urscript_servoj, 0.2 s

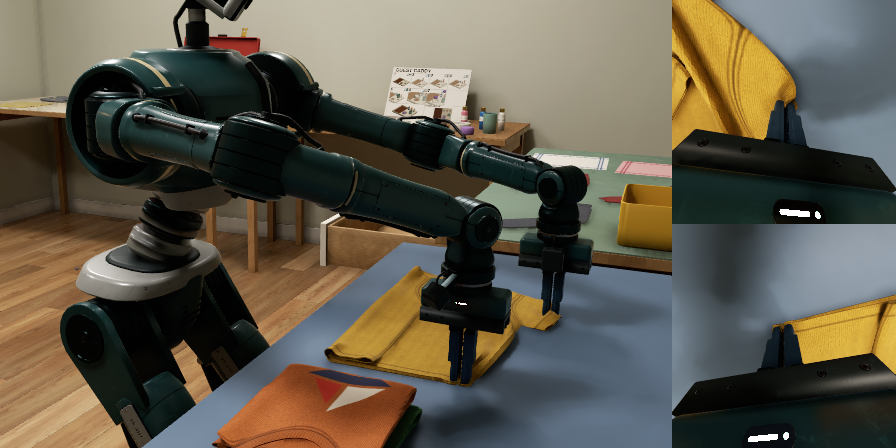R joints 90 27 -110 77 -85 71 -40, 531 -150 815, -1 0 -100, -100 0 1, 4. L joints 74 16 -78 49 73 -86 -58, 606 151 814, 0 0 -100, 100 0 0, 3. Torso joints 353. Base. Camera 746 -1079 1262, -38 89 -25, 92 40 1
servoj([1.5662, 0.4708, -1.9141, 1.3502, -1.4902, 1.2424, -0.7054]) # right
rq_move(246) # right
servoj([1.2950, 0.2724, -1.3570, 0.8523, 1.2782, -1.5007, -1.0084]) # left
rq_move(248) # left
set_torso([0.353])
set_base([0.000, 0.000, 0.0000])

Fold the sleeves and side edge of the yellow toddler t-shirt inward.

servoj([1.5604, 0.4681, -1.9156, 1.3422, -1.4894, 1.2404, -0.7107]) # right
rq_move(250) # right
servoj([1.2925, 0.2698, -1.3584, 0.8415, 1.2779, -1.5018, -1.0150]) # left
rq_move(251) # left
set_base([0.000, 0.000, 0.0001])
